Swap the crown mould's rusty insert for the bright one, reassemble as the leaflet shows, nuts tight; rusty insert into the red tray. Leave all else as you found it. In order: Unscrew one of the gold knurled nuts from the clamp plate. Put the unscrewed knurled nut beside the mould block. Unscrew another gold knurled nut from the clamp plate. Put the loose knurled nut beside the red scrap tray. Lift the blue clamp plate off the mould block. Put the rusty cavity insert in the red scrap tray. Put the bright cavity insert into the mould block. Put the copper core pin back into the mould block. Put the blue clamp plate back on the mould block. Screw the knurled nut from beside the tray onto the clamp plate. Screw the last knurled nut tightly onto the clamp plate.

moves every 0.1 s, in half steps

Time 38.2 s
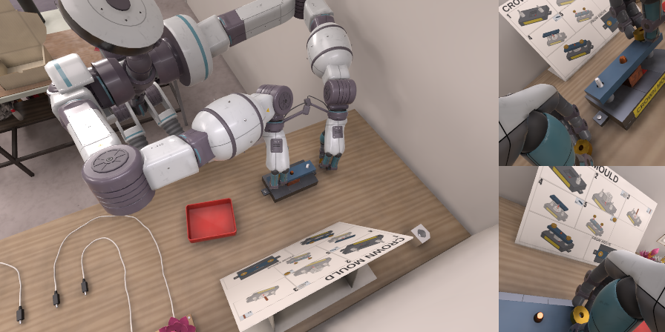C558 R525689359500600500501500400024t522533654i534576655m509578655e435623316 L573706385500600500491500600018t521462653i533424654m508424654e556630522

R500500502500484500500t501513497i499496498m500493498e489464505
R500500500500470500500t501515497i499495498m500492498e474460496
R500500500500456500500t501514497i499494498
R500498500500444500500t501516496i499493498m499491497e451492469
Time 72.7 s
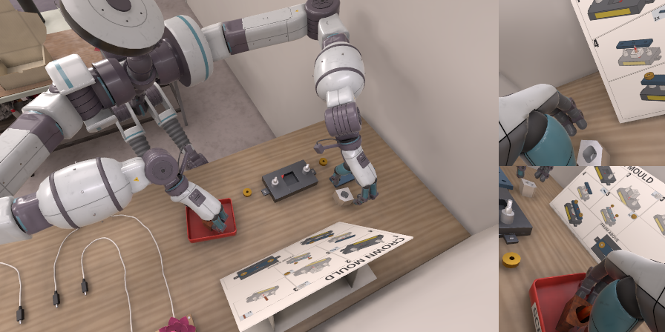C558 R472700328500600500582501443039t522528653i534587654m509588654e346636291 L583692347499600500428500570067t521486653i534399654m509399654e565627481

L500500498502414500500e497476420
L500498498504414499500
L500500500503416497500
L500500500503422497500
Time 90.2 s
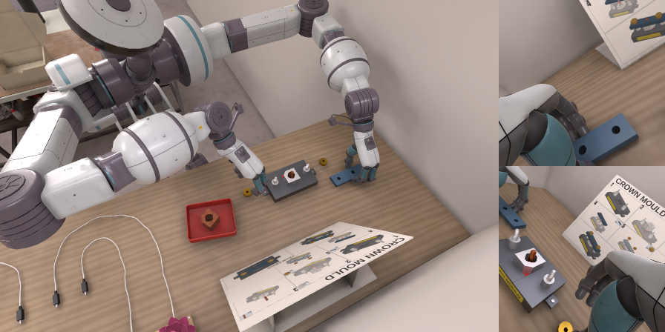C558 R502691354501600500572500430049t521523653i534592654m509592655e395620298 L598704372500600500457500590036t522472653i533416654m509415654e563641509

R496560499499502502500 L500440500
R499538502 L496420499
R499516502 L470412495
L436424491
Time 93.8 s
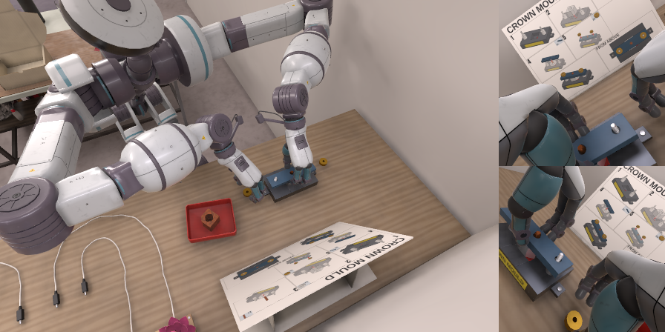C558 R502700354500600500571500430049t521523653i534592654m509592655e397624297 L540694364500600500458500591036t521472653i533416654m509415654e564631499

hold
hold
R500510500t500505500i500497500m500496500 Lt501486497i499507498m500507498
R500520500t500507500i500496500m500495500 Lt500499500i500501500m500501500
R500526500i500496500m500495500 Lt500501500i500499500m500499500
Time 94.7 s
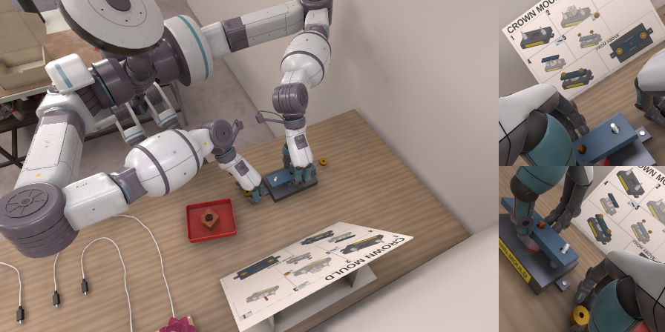C558 R502706354500600500571500430032t521532653i534585654m509583655e398628296 L540693364500600500457500590041t521474653i534413655m509413655e563631499

Rt500504500i500496500m500495500 L500472502t500506500i500492500m500492500
Rt500504500i500496500m500495500 L505452505t500504500i500494500m500494500
Rt500505500i500496500m500495500 L519438512500504500500t500501500
Rt500501500i500496501m500499500 L553454532502516500500
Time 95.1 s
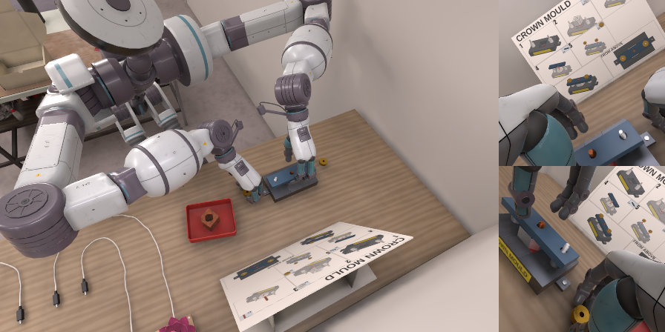C558 R502706354500600500571500430025t521534654i534580654m509578655e398628296 L541684365500600499458501591053t521479653i534406655m509406655e562629502

R502502500500500500500i500496500 L588480557502526500500e485544580
Ri500495500 L606498571500532502500e481558589
Rt500506499i499497499m500497499 L608506570499532502500e479552575
Rt502515496i499495498m500493497 L595526561500528500500e482544560
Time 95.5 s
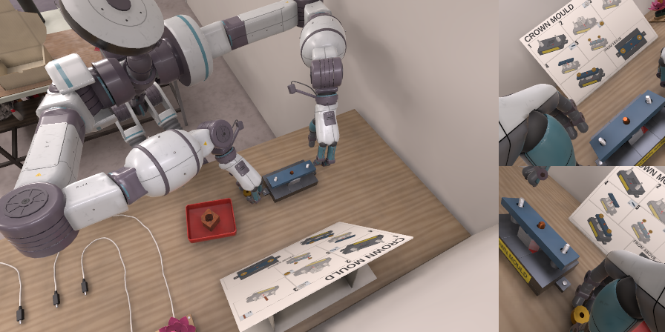C558 R502706354500600500571500430023t520534654i534576655m509578655e398628296 L562681378500600500479500598053t521479653i534406655m509406655e559638519

Rt504524493i498491497m500489495 L576550551502524500500
R500500498t504526492i498489496m499488495 L546570530502514500500
R500494500 L519576510
R500478500t502524493e497484503 L502560501500500500500
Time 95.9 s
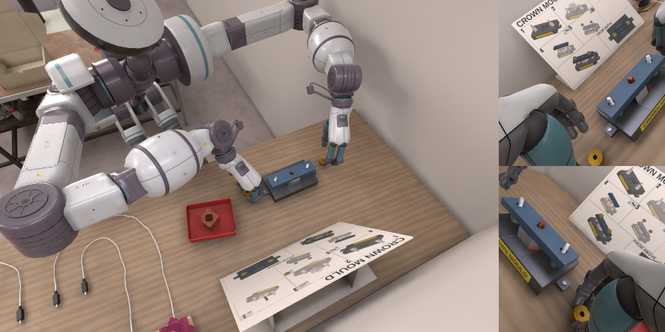C558 R502706354500600500571500430020t522536653i533576654m509577654e398628296 L573695385500600500490500600053t521479653i534406655m509406655e557644524

R500458500e491468504 L498536500
R500428500e485454508 L498516500
R502408501500494500500e480450509
R517416504500470500500e471472501
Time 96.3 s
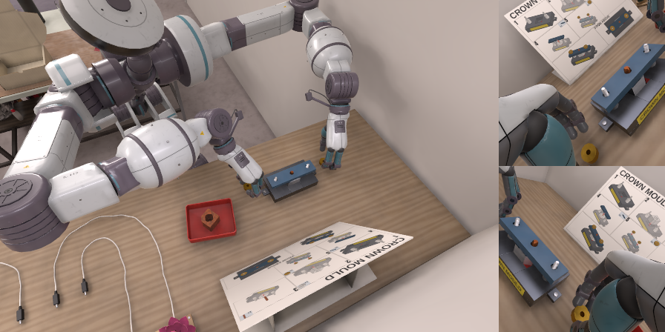C558 R502692354500600500572500431020t521537653i533576654m508577654e395620298 L573700385500600500490500600053t521479653i534406655m509406655e557645525

R533442508500442502500e467496492
R541472508500428502500e472518486
R545492507502424500500e480530486
R545504507502422500500
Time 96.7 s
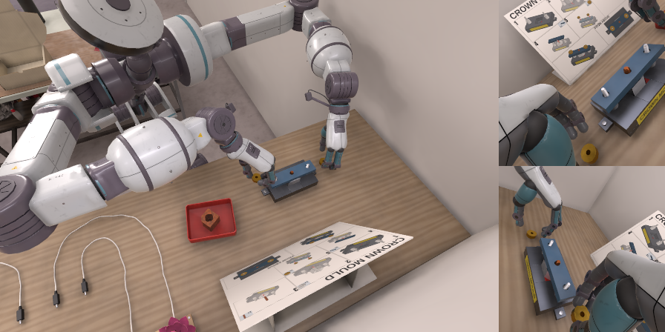C558 R510685356499600499596501472020t521537653i533576654m508577654e391621296 L573700385500600500490500600053t521479653i534406655m509406655e557645525

R546504509503422497500
R546504509503424497500
R543506508502426500500
R539506507502434500500e539550501
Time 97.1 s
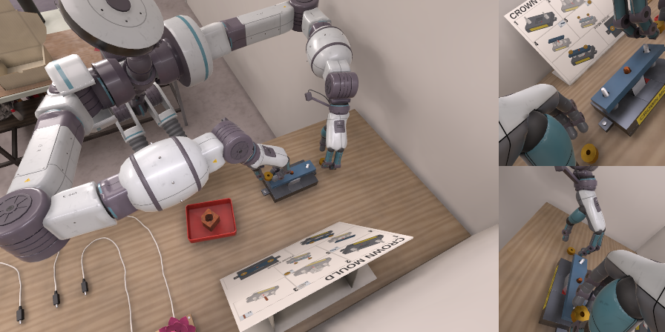C558 R518685358499600499598501521020t521537653i533576654m508577654e395632294 L573700385500600500490500600053t521479653i534406655m509406655e557646525

R533506508502444500500e538544503
R524504506502460500500e530536503 L500500502
R516500504502474500500e524522504
hold
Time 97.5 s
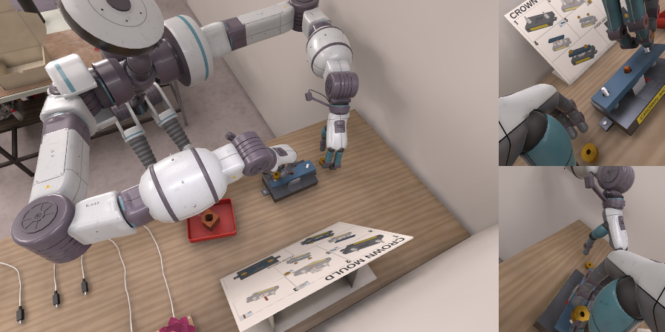C558 R525686359500600500582500557020t521537653i533576654m508577654e402639295 L573700386500600500490500600053t521479653i534406655m509406655e557646525

hold
hold
R500504502
R501508504
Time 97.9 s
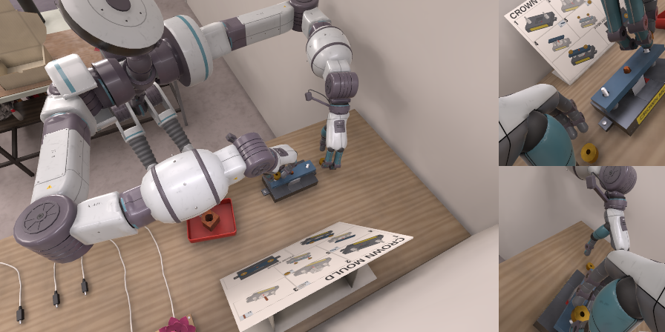C558 R525686359500600500582500557020t521537653i533576654m508577654e402639295 L573700386500600500490500600053t521479653i534406655m509406655e557646525

R501510504
R500512502
R500512500
R500516500
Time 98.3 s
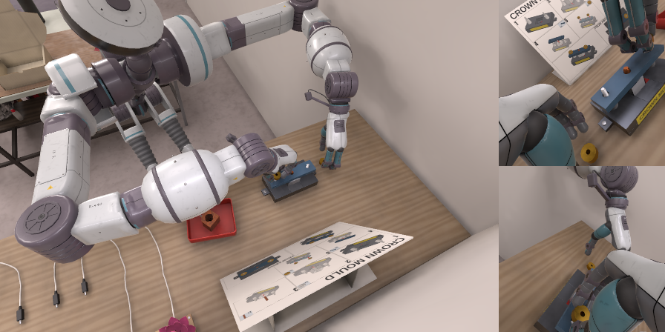C558 R525687360500600500582500557020t521537653i533576654m508577654e402640295 L573700386500600500490500600053t521479653i534406655m509406655e557646525

R500518500
R500520500
R500520498500510502500
R500518498500524502500
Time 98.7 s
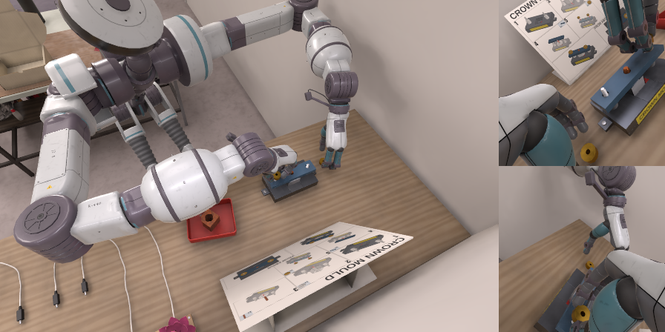C558 R525687360500600500585500553019t521537653i533576654m508577654e402640295 L573700386500600500490500600053t521479653i534406655m509406655e557646525

R500518498500542500500e484466500
R500518498500554500500e486454503
R502514500502562500500e496454507
R500502500500568498500e500450510
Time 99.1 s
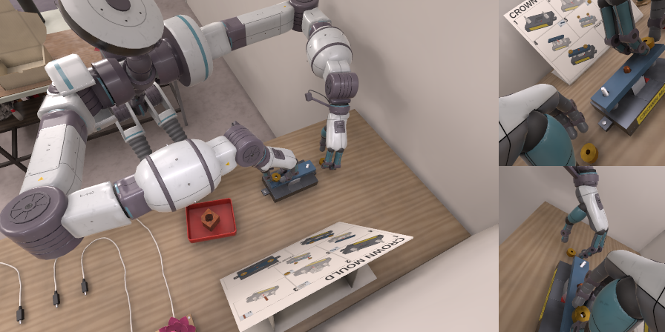C558 R525690360499600501598500521019t520536653i533574654m508576654e400631296 L573700385500600500490500600053t521479653i534406655m509406655e557645525

R500500500500572498500
R500500502500574500500
R500500502498574500500e542456527
R500500502498574500500
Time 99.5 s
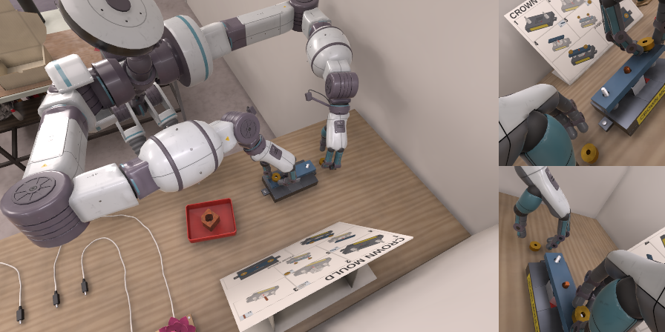C558 R525690360500600501593500462019t520536653i533575654m508577654e405623300 L573700385500600500490500600053t521479653i534406655m509406655e557646525

R500500502498564500500e549464531
R499500502498550500500
R499500502498530500500
hold
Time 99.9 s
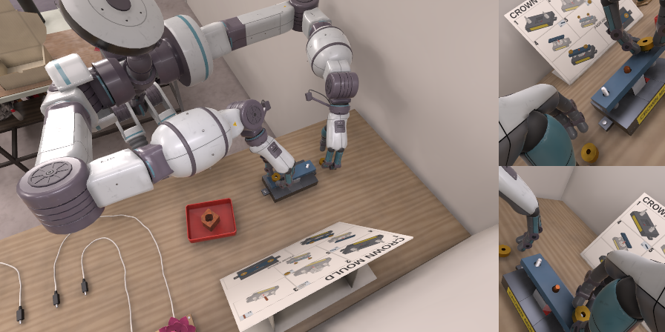C558 R525690360501600501577500437019t520537653i533575654m508577654e413618305 L573700386500600500490500600053t521479653i534406655m509406655e557645525

hold
R500500500t503519494i499492498m500490496
R500498498t501507498i500497499m500496498
Rt499500500i500501500m500501500
R500498498t500499500
Ri499501500m500501500
R500498498m500501500
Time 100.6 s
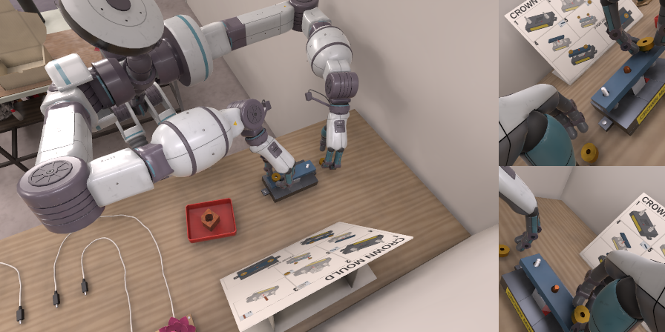C558 R525689359500600500577500436024t520534653i533577654m508579655e413618305 L573700386500600500490500600053t521479653i534406655m509406655e557645525

R498498500t500498500i500502500m500503500
R484498510t500495500i500507500m500506500
R469500518t501491500i500513500m500509500
R459500500i500513500m500508500
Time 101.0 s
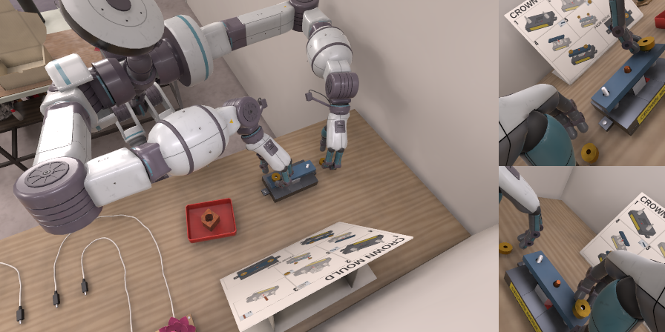C558 R522689361501600500577500436039t520529654i534588655m508588655e412617304 L573700385500600500490500600053t521479653i534406655m509406655e557645525

R454502478t501496500i499507499m501504499
R446502480
R446502499i498493499m501500500
R474500527i499491499m500499500
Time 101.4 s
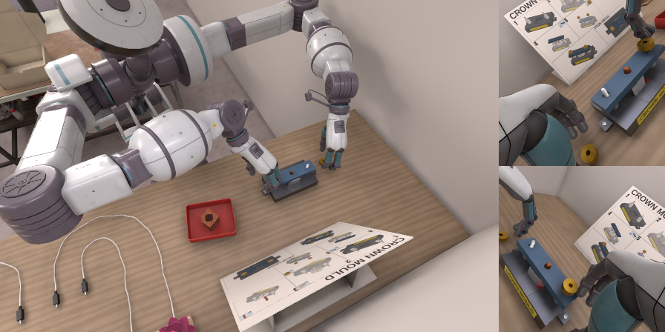C558 R512689358501600500577499436049t521525653i533597654m509592654e403618301 L573700385500600500490500600053t521479653i534406655m509406655e557645525

R509500547i500493500
R535502551
R551502547
R559506539i503507502
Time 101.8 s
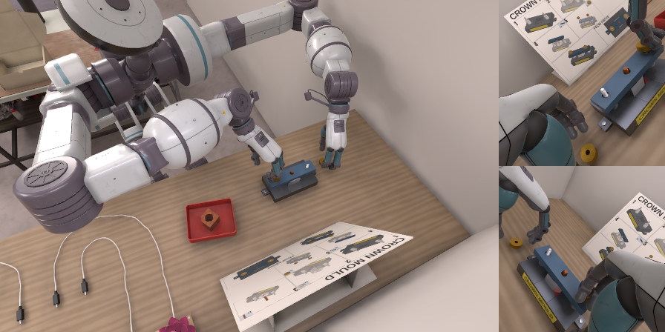C558 R517688369501600500576499435040t521525653i533588654m508582651e413618305 L572699386500600500490500600053t521479653i534406655m509406655e557645525

R561508532i502506502m502508503
R544510502i501501500m502512504
R517508467i500499500m501511504
R486502450m500503501
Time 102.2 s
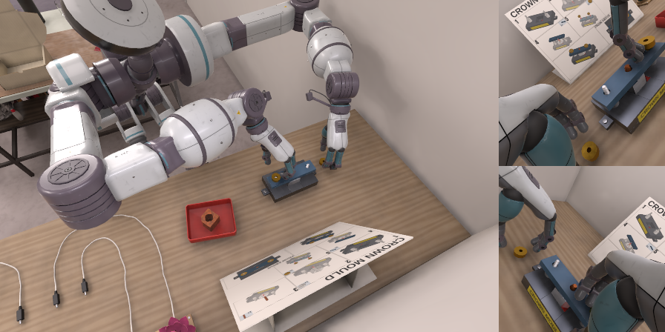C558 R525689368500600500577500436046t521525654i534590655m510594656e419620307 L573700386499600500490500599053t521479653i534406655m509406655e557645525

R463498449m499499500
R453500452m498493498
R453502458i499500500m498489498
R447502478i497491499m499495499
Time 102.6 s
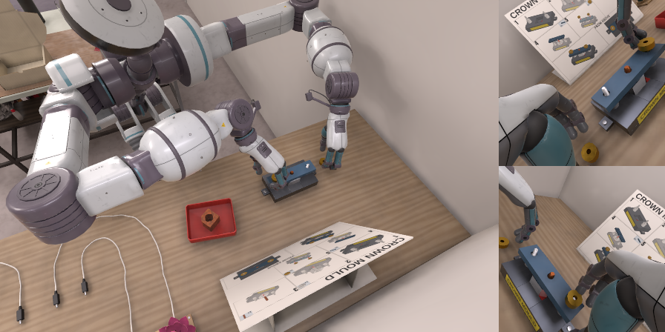C558 R518689359501600500577499436050t521525653i536600656m509591655e408622301 L573700386500600500490500600053t521479653i534406655m509406655e557645525

R445502503i497487499m500499500
R472500529i498488498m500501500
R509500547i499494499
R537502551i501501500
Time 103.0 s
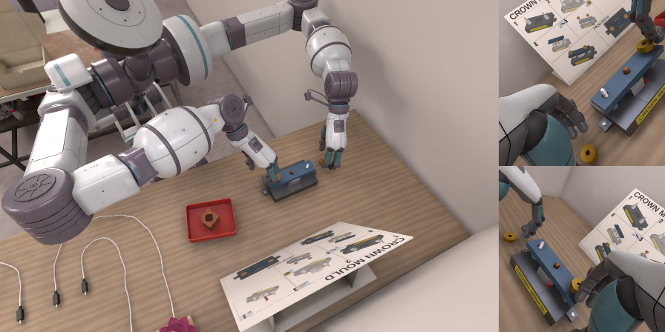C558 R513689365501600500577500436042t521525654i532584654m509590655e407622301 L573700386500600500490500600053t521479653i534406655m509406655e557645525

R550504543i501504501
R554504534i502507501
R557506531i501505501m502508503
R544508502i500501500m502512504
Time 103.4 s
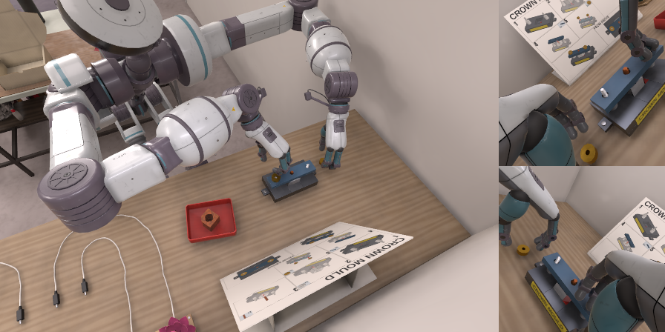C558 R523689372500600500577500436043t521525654i534591655m509586653e420622307 L573700386500600500490500600053t521479653i534406655m509406655e557645525

R519508469m502512503
R488502449m501507501
R464498447
R453500450m499498500
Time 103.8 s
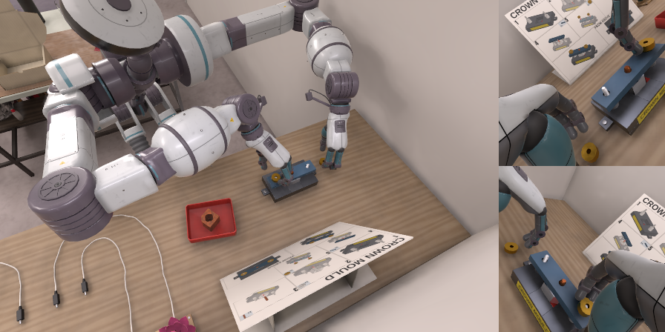C558 R521689363501600500577500437051t521525653i535595655m511599656e415625303 L573700386500600500490500600053t521479653i534406655m509406655e557645525

R450500457m498493499
R445502476i498491499m499494499
R445502503i498486499m499495499
R472500529i499487499
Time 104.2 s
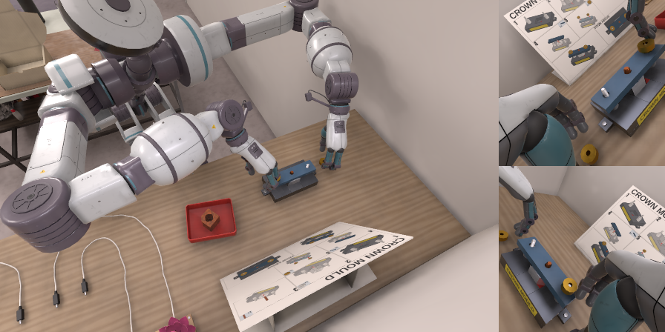C558 R510689359501600500577499436045t521525653i534590655m509591655e404626298 L573700385500600500490500600053t521479653i534406655m509406655e557645525

R509500545
R537502549i500501500
R550504543i500503500
R554502536i501507501
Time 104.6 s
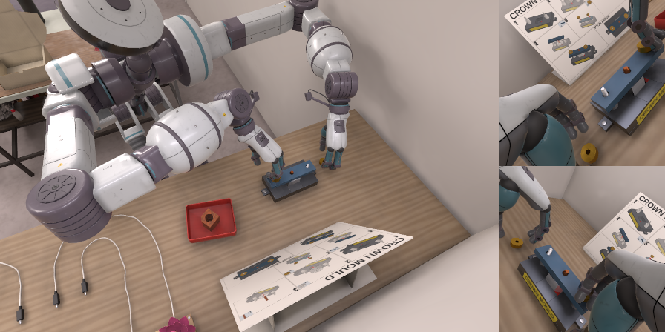C558 R517689369500600500576500435039t521525654i533588654m508582652e414626303 L573700385500600500490500600053t521479653i534406655m509406655e557645525

R557506531
R543508500m502511503
R519508467m502511503
R486500450i500499500m500503501
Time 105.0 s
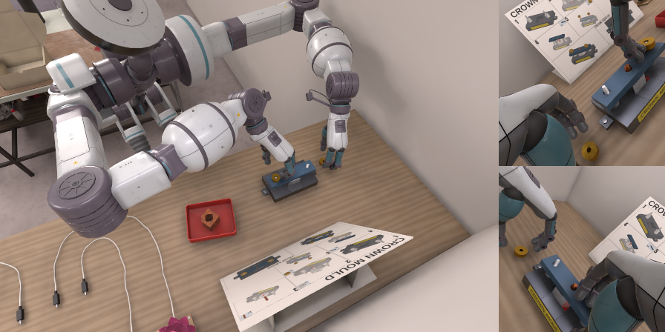C558 R525690368500600500577500436046t521526654i534591655m511593655e420627305 L574700386499600500490500599053t521479653i534406655m509406655e557645525

R462498447
R451500450
R448502457m498490498
R443502479i497491499m499494499
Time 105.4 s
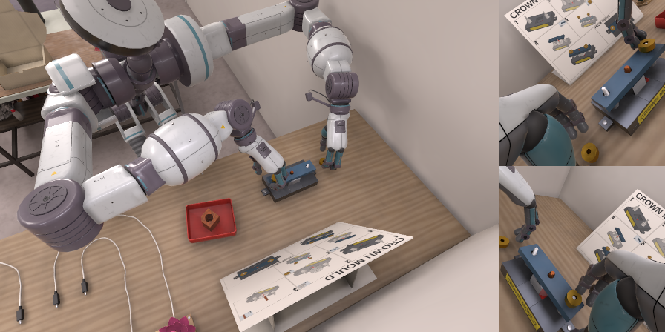C558 R517689359501600500577499436051t521525653i536601656m509592655e408630299 L573700386500600500490500600053t521479653i534406655m509406655e557645525

R444502506i497486498m500498499
R473500531i499487498
R509500545i500495500
R539502550i501501501
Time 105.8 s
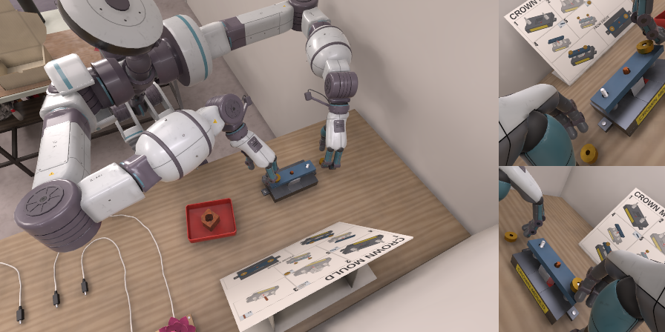C558 R511689364501600500577499436043t521525653i533587654m509590654e408630299 L572699386500600500490500600053t521479653i534406655m509406655e557645525

R551502547i501503501
R557502540i501504500
R561504532i500502500m502508503
R550506496m501510504
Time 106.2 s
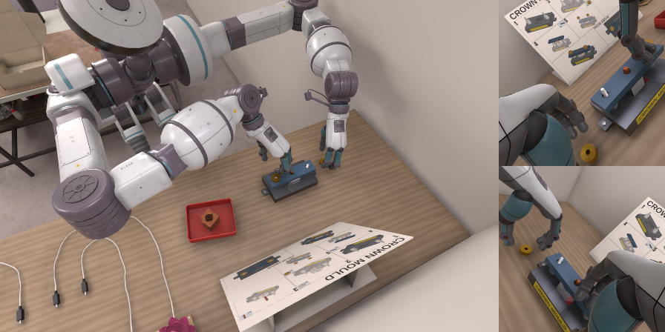C558 R524689373500600500577500436044t521525654i534590655m509589654e422630306 L573700386500600500490500600053t521479653i534406655m509406655e557645525

R527504458m501505502
R486500444m500501500
R454498447m500498499
R445498452
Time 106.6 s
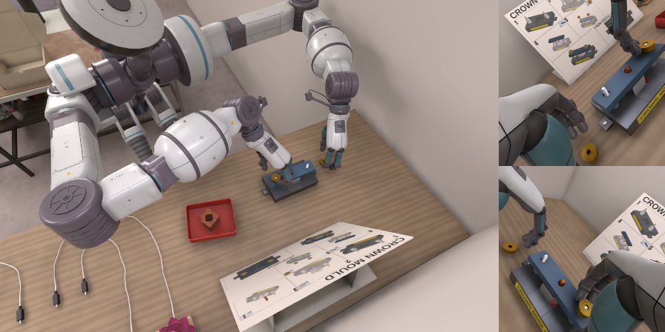C558 R521689362501600500577500436049t521525653i535595655m510595656e415633302 L573700385500600500490500600053t521479653i534406655m509406655e557645525

R445500460m498492498
R442502481i498492499m499496499
R440500508i497486499m500499500
R464498538i498487498m500501500
